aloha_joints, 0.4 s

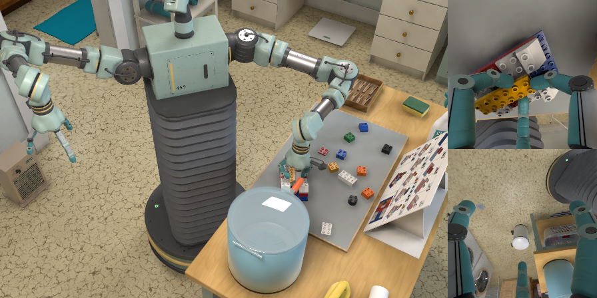R joints 7 114 8 109 -102 118 71, 321 -478 339, 0 0 -100, 0 100 0, 142, tips 0 -82 147, 71 41 147, -71 41 147. L joints 77 59 -89 115 -129 92 12, 445 279 51, 7 -8 -99, 95 -30 9, 30, tips 0 21 131, 21 -10 132, -22 -11 132. Torso joints 403. Base. Camera 1474 -262 1426, -66 18 -73, 28 96 -1
[1.336, 1.022, -1.562, 2.003, -2.256, 1.607, 0.213, 0.21, 0.000, 0.021, 0.131, 0.021, -0.010, 0.132, -0.022, -0.011, 0.132, 0.129, 1.995, 0.134, 1.898, -1.775, 2.060, 1.232, 1.00, 0.000, -0.082, 0.147, 0.071, 0.041, 0.147, -0.071, 0.041, 0.147, 0.403, 0.000, 0.000, 0.000]

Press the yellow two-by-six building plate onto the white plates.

[1.304, 1.042, -1.536, 1.982, -2.214, 1.551, 0.198, 0.10, 0.000, 0.020, 0.131, 0.014, -0.009, 0.129, -0.014, -0.009, 0.128, 0.126, 1.995, 0.137, 1.896, -1.775, 2.059, 1.232, 1.00, 0.000, -0.082, 0.147, 0.071, 0.041, 0.147, -0.071, 0.041, 0.147, 0.403, 0.000, 0.000, 0.000]
